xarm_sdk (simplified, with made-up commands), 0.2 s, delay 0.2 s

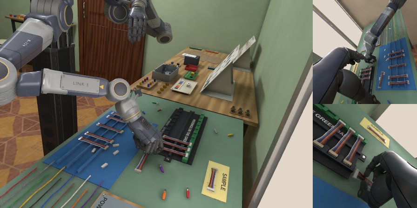R 466 -249 16, 2 1 -100, 100 -2 2, 2, tips 18 35 106, 19 59 108, 6 45 62, -10 43 56, -22 42 51. L 249 40 319, 10 -24 -97, -37 89 -26, 96, tips 15 12 123, 21 -106 124, 4 -106 125, -13 -107 122, -28 -104 102. Base. Camera 633 -815 490, -24 87 -44, 94 33 12
right.set_servo_cartesian([465.6, -248.6, 16.3, 179.0, -0.3, 88.9])
right.set_gripper_position(16)
right.move_thumb(18.1, 35.2, 106.4)
right.move_index(18.6, 59.3, 107.9)
right.move_middle(6.4, 44.7, 62.5)
right.move_ring(-10.1, 42.5, 55.7)
right.move_little(-21.9, 41.5, 50.8)
left.set_servo_cartesian([248.7, 39.5, 318.8, -165.1, -0.2, -157.3])
left.set_gripper_position(850)
left.move_thumb(15.1, 12.0, 123.1)
left.move_index(21.1, -105.7, 124.2)
left.move_middle(4.0, -106.2, 125.3)
left.move_ring(-12.5, -106.9, 121.5)
left.move_little(-28.1, -104.4, 102.2)
base.move(0.0, 0.0, 0.0)

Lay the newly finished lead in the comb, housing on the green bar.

right.set_servo_cartesian([476.4, -232.0, 58.5, 179.2, -0.1, 79.2])
right.set_gripper_position(0)
right.move_thumb(19.5, 45.0, 100.8)
right.move_index(19.9, 49.7, 102.2)
right.move_middle(6.4, 44.7, 62.9)
right.move_ring(-10.0, 43.5, 55.8)
right.move_little(-21.2, 40.7, 51.4)
left.set_servo_cartesian([248.5, 39.6, 318.8, -165.1, -0.2, -157.3])
base.move(0.0, 0.2, 0.0)
